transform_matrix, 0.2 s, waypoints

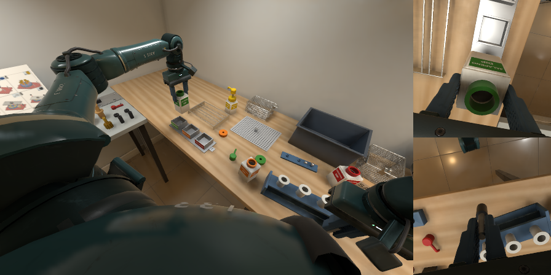R 299 -149 190, 0 0 -100, 13 99 0, 9. L 515 471 201, 1 0 -100, -98 19 -1, 56. Base. Camera 96 45 540, 57 38 -73, 55 -83 0
right matrix: -0.991 0.133 0.001 0.299 0.133 0.991 0.001 -0.149 -0.001 0.001 -1.000 0.190; gripper: 0.009
left matrix: -0.195 -0.981 0.010 0.515 -0.981 0.195 -0.003 0.471 0.001 -0.010 -1.000 0.201; gripper: 0.056
base: 0.000 0.000 0.000

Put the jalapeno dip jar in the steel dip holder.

right matrix: -0.991 0.134 0.003 0.298 0.134 0.991 0.004 -0.150 -0.002 0.004 -1.000 0.190; gripper: 0.008
left matrix: -0.195 -0.981 0.010 0.515 -0.981 0.195 -0.001 0.471 -0.001 -0.010 -1.000 0.201; gripper: 0.053
base: 0.003 0.015 0.010
